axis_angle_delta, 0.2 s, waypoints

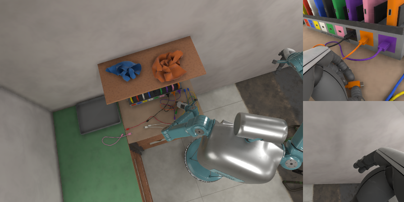R 472 -23 654, 0 0 -100, 100 0 0, 96, tips 15 -12 123, 21 106 124, 4 106 125. L 297 428 -3, 49 10 -86, 19 -98 0, 6, tips 17 -32 106, 18 -62 108, 7 -43 74. Base. Camera -260 317 1653, 27 21 -94, 39 -92 -9

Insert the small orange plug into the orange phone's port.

right position: 0.0 0.0 0.0; rotation: 0.56 -0.81 -0.17 0.2
left position: 0.0 0.0 -0.4; rotation: -0.53 -0.24 0.81 0.1; gripper: 0.1; thumb: 0.1 -0.1 0.0; index: 0.1 0.4 0.0; middle: 0.0 0.0 -0.1
base: 0.0 0.0 0.0
